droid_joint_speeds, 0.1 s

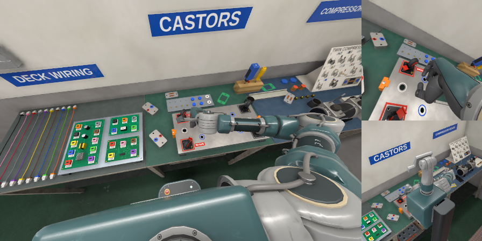R joints 45 59 -81 131 13 -73 96, 432 -127 142, 8 15 -99, 98 -20 4, 9, tips 17 29 106, 18 64 108, 7 43 74, -10 40 66, -22 39 59. Torso joints 794. Base. Head -10 60. Camera 118 -16 718, 49 -8 -87, -17 -98 0

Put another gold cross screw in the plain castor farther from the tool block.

[0.36, -0.04, -0.05, -0.56, 0.63, 0.73, -0.86, 0.90, 0.000, 0.000, 0.000, 0.000, 0.000, 0.000, 0.000, 0.000, 0.000, 0.000, 0.000, 0.000, 0.000, 0.000, 0.000, 0.001, 0.000, 0.000, 0.00, 0.00, 0.00]
